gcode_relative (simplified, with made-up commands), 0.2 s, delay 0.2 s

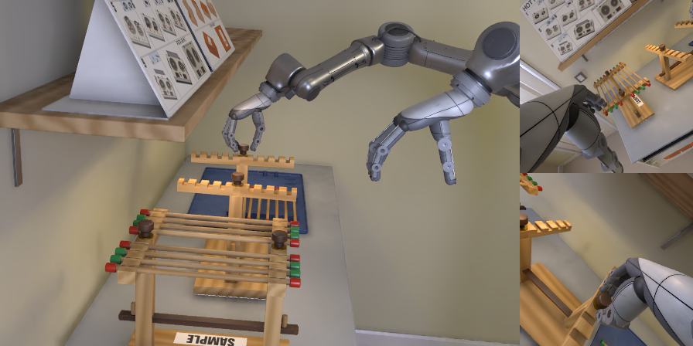R 838 -199 307, -1 -1 -100, 98 21 -1, 32, tips 14 26 134, 25 74 136, 7 75 136, -11 69 131. L 519 431 461, 0 0 -100, -100 0 0, 104, tips 9 10 133, 25 -112 135, 6 -113 135, -11 -113 131. Base. Camera 734 1394 755, 3 -95 -31, -100 -6 6

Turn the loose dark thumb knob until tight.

T1 G91 G1 X0.7 Y-0.3 Z0.2 A-0.2 B-0.3 C15.5 S32.0
